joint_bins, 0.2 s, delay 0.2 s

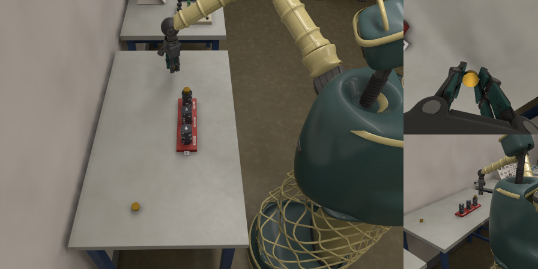R joints 136 50 17 89 -57 -60 -23, 760 -561 73, 1 -1 -100, 56 -83 1, 29. Torso joints 613. Base. Camera 509 769 1153, 5 -64 -77, -100 -8 1

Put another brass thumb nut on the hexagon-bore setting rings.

134 129 138 144 122 122 77 44 126 128 128 128
